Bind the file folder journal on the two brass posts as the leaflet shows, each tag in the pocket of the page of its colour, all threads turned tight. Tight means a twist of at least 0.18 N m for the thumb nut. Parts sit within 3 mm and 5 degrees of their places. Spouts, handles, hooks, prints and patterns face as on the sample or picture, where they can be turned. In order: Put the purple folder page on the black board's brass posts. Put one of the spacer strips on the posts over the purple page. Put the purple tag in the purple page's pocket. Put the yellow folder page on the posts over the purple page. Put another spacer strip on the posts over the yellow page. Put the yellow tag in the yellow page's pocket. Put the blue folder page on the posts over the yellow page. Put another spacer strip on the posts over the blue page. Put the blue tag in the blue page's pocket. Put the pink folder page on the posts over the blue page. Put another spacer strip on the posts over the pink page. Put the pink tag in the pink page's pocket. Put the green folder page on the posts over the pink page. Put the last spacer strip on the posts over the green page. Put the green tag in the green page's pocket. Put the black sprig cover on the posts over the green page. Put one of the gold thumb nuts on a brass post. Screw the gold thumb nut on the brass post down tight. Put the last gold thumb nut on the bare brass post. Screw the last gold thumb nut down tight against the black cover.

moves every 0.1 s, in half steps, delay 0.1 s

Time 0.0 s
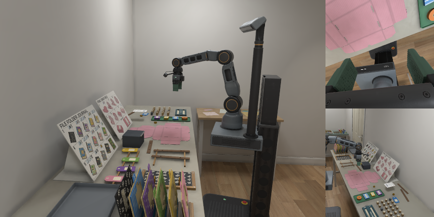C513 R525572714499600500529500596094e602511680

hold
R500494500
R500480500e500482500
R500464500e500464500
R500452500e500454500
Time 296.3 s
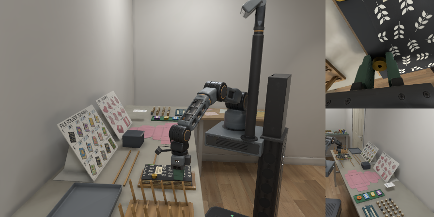C513 R519635502501600500542500591024e565550564

R500500500500538502500
R500500500500538500500
R500500500500538500500
R500500500500542500500
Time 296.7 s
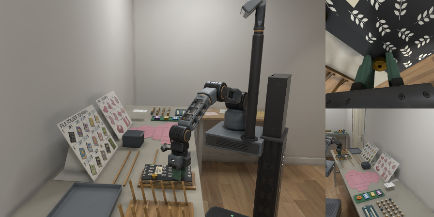C513 R519635502500600500568500574024e565550563

R500500500500566500500
R500500500500594500500
R500500500500608500500
R500500500500608500500
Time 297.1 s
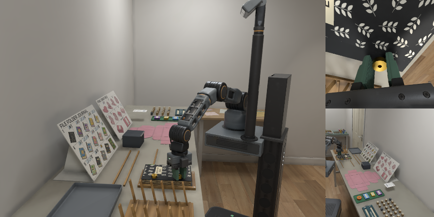C513 R519635502500600500596500527024e565550564

R500500500500598502500
R500500500500578502510
R500500500500546500509
R500500500500510500500
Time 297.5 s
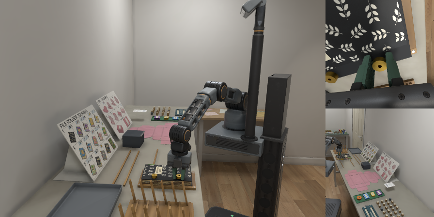C513 R519635502500600500593500464024e565550564

R500500500500470500500
R500500500500436500500
R500500500500412500500
R500500500500396500500
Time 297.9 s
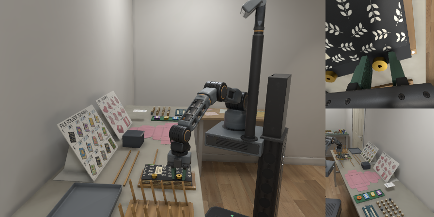C513 R519635502500600500600500492033e565550563

R500500500500390500500
R500500500500390498500
R500500500500390498500
R500500502500388500500
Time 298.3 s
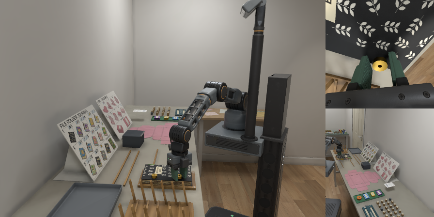C513 R519635502500600500575500566033e565550563

R500498502500390500500
R500498500500390500500
R500500500500390498500
R500500500500390498500
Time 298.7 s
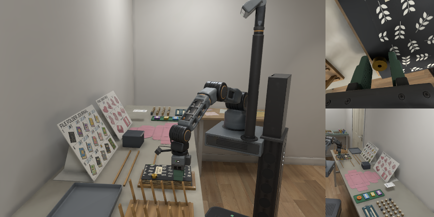C513 R519635502500600500503500600033e565550563

R500500500500390500500
R500500500500388500500
R500500500500390500500
R500500500500388500500
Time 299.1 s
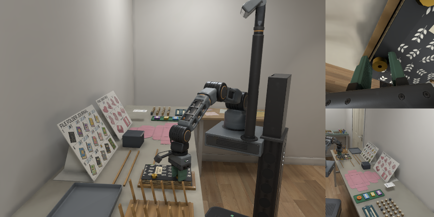C513 R519635502500600500429500570033e565550563

R500500500500390498500
R500498500500390498500
R500500502500390500500
R500500502500390500500
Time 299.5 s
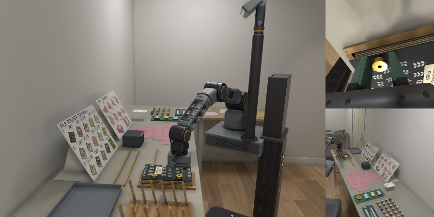C513 R519635502500600500400500496033e565550563

R502500500500388500500
R500500500500388498500
R500498500500390498500
R500500500500390500500
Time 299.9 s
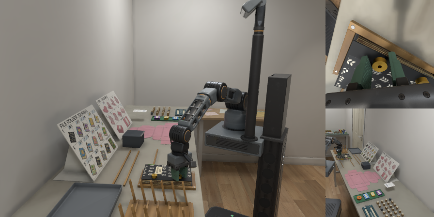C513 R519635502501600500435501424033e565550563

R500500500498390500500
R500500500500392500500
R499498502500404500500
R500500500500420498485
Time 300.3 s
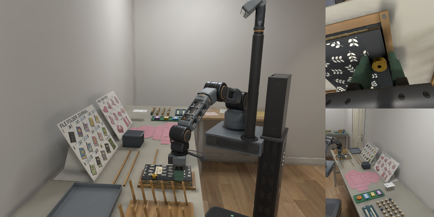C513 R519635502500600500508500400033e565550563

R500500500500452498500
R500500500500480500500
hold
hold
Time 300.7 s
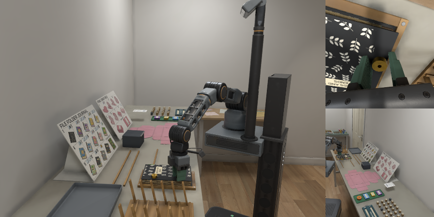C513 R519635502500600500538500407029e565550563

hold
hold
R500500500500500500492
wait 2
R500500500500532500500
R500500500500568500500
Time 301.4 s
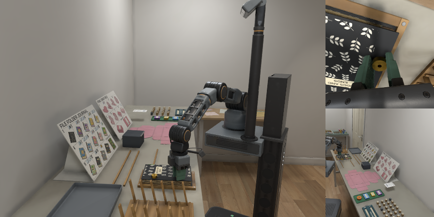C513 R519635502500600500535500406024e565550563

R500500500500592500500
R500500500500604502500
R500500500500608502500
R502500500500604500500
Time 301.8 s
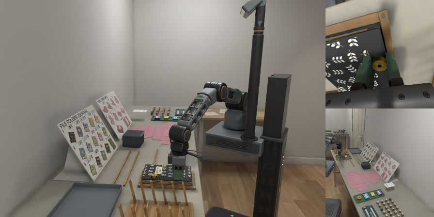C513 R519635502500600500467500406024e565550563

R502500500500580500500
R500500500500554500500
R500500500500540500500
R500500500500538500500
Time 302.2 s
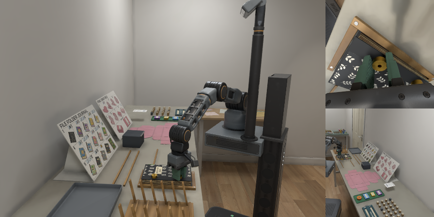C513 R519635502500600500424500436024e565550563

R500500500500538500500
R500500500500536500500
R500500500500536500500
R500500500500536500500
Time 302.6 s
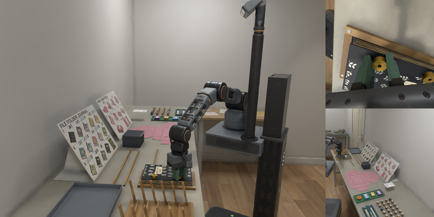C513 R519635502500600500409500459024e565550564

R500500500500536500500
R500500500500536500500
R500500500500536500500
R500500500500542500500
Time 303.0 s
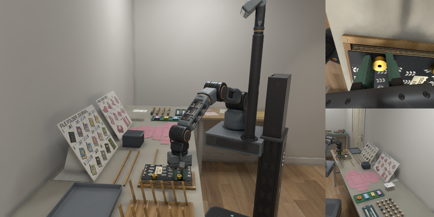C513 R519635502500600500402500482024e565550564

R500500500500568500500
R500500500500594502500
R500500500500606502500
R500500500500606500500
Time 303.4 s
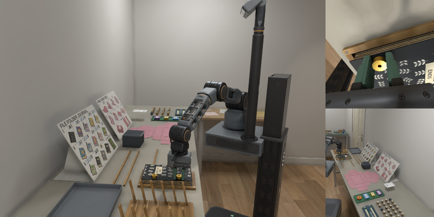C513 R519635502500600500408500539024e565550564

R500500500500582500500
R500500500500552500500
R500500500500540500500
R500500500500538500500
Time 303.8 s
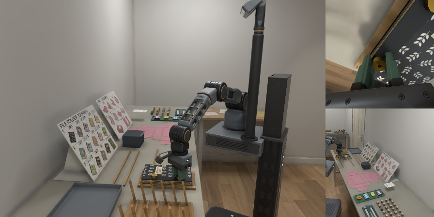C513 R519635502500600500441500581024e565550564

R500500500500536500500
R500500500500540500500
R500500500500566500500
R500500500500594500500
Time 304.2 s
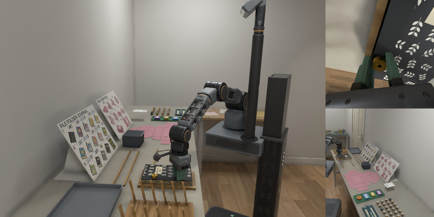C513 R519635502500600500469500595024e565550564

R500500500500608500500
R500500500500612502500
R500500500502612501500
R500500500502606500500
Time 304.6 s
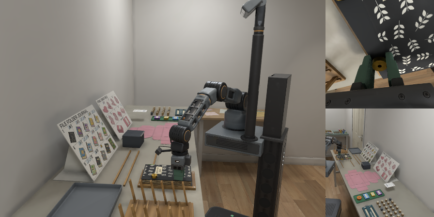C513 R519635502500600500546500589024e565550563

R500500500500582500500
R500500500500554500500
R500500500500540500500
R500500500500536500500
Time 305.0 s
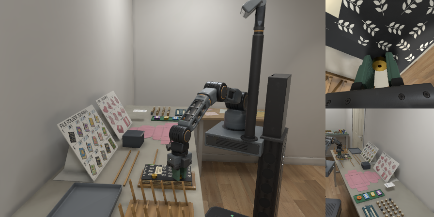C513 R519635502500600500585500553024e565550563

R500500500500536500500
R500500500500542500500
R500500500500568500500
R500500500500592502500
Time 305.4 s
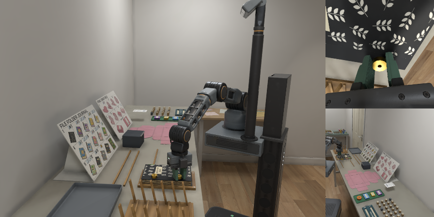C513 R519635502500600500597500524024e565550563

R500500500500594502500
R500500500500578500510
R500500500500546500509
hold
